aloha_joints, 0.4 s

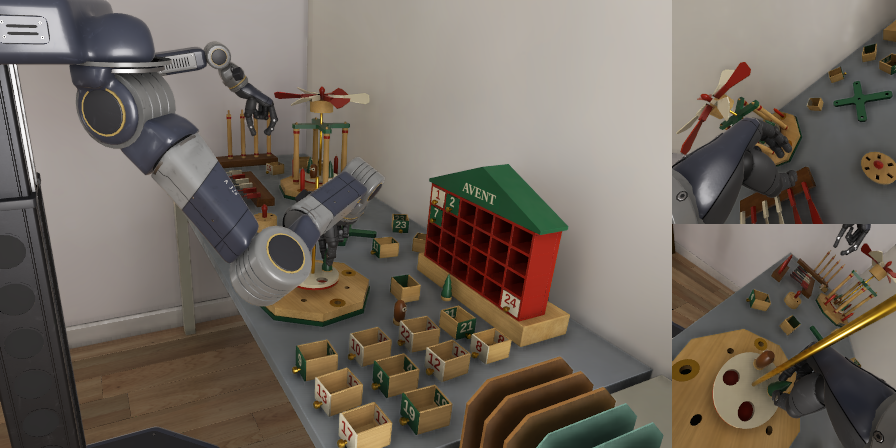R joints 40 48 -74 83 76 -74 -53, 465 -68 83, -1 2 -100, 8 100 1, 5, tips 15 32 124, 15 61 125, 7 44 66, -10 41 59, -21 41 53. L joints 87 85 -81 93 82 -62 6, 485 450 254, 0 0 -100, -100 0 0, 26, tips 15 -26 125, 24 -67 125, 7 -67 125, -10 -40 66, -21 -39 59. Torso joints 581. Base. Camera 23 -1005 568, 41 83 -37, 90 -43 4
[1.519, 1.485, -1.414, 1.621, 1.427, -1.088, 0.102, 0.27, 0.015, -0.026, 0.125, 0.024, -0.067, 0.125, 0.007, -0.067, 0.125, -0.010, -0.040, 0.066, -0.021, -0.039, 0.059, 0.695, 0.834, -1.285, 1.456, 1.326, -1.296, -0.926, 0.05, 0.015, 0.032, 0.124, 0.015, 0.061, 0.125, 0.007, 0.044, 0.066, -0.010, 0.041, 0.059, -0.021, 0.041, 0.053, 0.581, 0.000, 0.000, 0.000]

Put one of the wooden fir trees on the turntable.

[1.518, 1.485, -1.414, 1.620, 1.427, -1.088, 0.102, 0.27, 0.015, -0.026, 0.125, 0.024, -0.068, 0.125, 0.007, -0.067, 0.125, -0.010, -0.041, 0.065, -0.021, -0.039, 0.059, 0.694, 0.840, -1.281, 1.463, 1.328, -1.302, -0.917, 0.00, 0.016, 0.038, 0.123, 0.016, 0.055, 0.124, 0.007, 0.044, 0.066, -0.010, 0.041, 0.060, -0.021, 0.041, 0.053, 0.581, 0.000, 0.000, 0.000]
